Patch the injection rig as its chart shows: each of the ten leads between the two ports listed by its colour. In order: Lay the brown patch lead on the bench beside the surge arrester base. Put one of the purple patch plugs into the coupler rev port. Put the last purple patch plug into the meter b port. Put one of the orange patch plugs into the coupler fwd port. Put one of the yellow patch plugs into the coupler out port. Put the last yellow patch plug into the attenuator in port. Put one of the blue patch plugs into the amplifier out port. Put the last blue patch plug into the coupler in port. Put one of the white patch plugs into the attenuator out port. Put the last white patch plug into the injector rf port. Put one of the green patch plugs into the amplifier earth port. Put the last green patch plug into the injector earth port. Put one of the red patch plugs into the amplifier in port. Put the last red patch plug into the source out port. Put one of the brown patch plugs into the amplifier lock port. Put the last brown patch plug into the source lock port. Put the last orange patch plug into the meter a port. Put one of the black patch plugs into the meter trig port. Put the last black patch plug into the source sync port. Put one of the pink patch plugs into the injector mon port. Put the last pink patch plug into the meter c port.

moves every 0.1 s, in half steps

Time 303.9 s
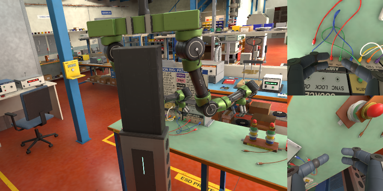C519 R649658569479598495519499402027t500478630i512522631m488521631e582619528 L562673621517596522422500563026t500522629i512479631m488478631e485615567

R527480474501540516500
R517486481500528511500 L496498499
R509490488500516506500
hold
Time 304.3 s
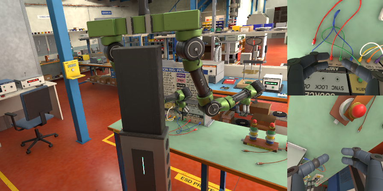C519 R652655566472596499503500400027t500478630i512522631m488521631e585618527 L562673621517596522422500563026t500522629i512479631m488478631e485615567

R499496498
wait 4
R495498498
hold
hold
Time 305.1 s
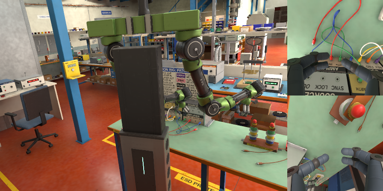C519 R652655566472596499503500400027t500478630i512522631m488521631e585617527 L562673621517596522422500563026t500522629i512479631m488478631e485615567

hold
hold
B501501495
B504505483
B508511465
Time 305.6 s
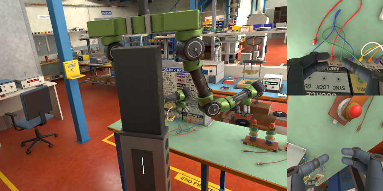C519 R652655564472596500501500400027t500478630i512522631m488521631e585618526 L564673620518596522423500564026t500522629i512479631m488478631e485615568

B512516449
R494496502 B514519437
B515521432
B515521433
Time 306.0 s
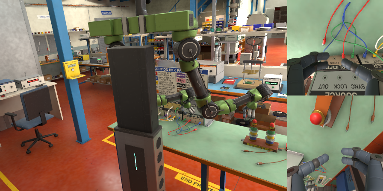C519 R652655545473596504485500401027t500478630i512522631m488521631e580618518 L575673616521596518435500576026t500522629i512479631m488478631e489616577

B513518441
B510514454
B506508471
B502503488
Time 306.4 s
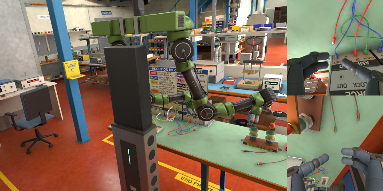C519 R651655530473596508471500404027t500478630i512522631m488521631e575617513 L583673610523596515446500584026t500522629i512479631m488478631e493615584

hold
hold
hold
hold
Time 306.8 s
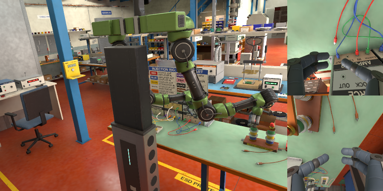C519 R651655528473596508471500404027t500478630i512522631m488521631e575618513 L583673609523596515447500584026t500522629i512479631m488478631e493615583

hold
hold
hold
hold
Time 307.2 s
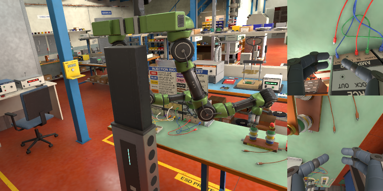C519 R651655529473596508471500404027t500478630i512522631m488521631e575618513 L583673610523596515446500584026t500522629i512479631m488478631e493615584

R498508497 L499506498
R497520500 L499516498
R497544500 L499534498
R499566498 L500550500
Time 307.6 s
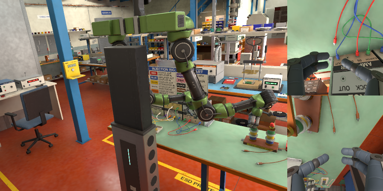C519 R651658529473596508471500404027t500478630i512522631m488521631e575618513 L584675609523596515447500585026t500522629i512479631m488478631e494615584

R499594496 L502568499500502500500
R498616494 L503580498
R498630494500502500500 L500582497
R498632494 L498574497
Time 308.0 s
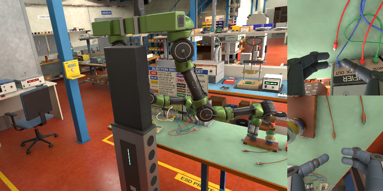C519 R651676528473596508471500404027t500478630i512522631m488521631e574618513 L584687609523596515447499585026t500522629i512479631m488478631e496614584

R496618495 L499554498
R496600495 L497536500
R495572496 L497520500
R496548498
